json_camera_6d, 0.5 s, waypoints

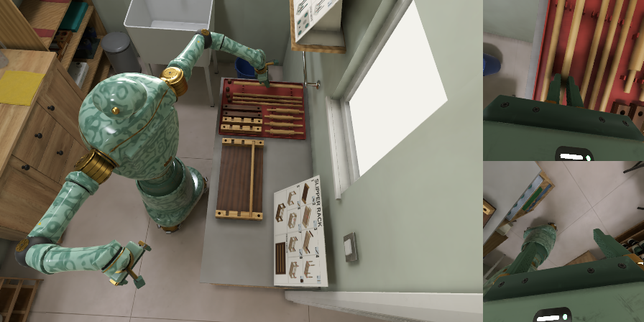R -353 347 915, -3 43 90, -51 77 -38, 110. L 153 -449 1598, 35 42 84, -6 90 -43, 12. Base. Camera 1297, 3 -43 -90
{"right": {"position": [-0.353, 0.347, 0.915], "rotation": [0.859, 0.475, -0.192, -0.511, 0.769, -0.384], "gripper": 0.110}, "left": {"position": [0.153, -0.449, 1.598], "rotation": [0.937, -0.100, -0.335, -0.056, 0.903, -0.427], "gripper": 0.012}, "base": [0.000, 0.000, 0.000]}

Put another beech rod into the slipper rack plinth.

{"right": {"position": [-0.353, 0.347, 0.915], "rotation": [0.859, 0.475, -0.192, -0.511, 0.769, -0.384], "gripper": 0.110}, "left": {"position": [0.129, -0.380, 1.525], "rotation": [0.885, 0.134, -0.447, -0.336, 0.847, -0.411], "gripper": 0.000}, "base": [0.000, 0.000, 0.000]}
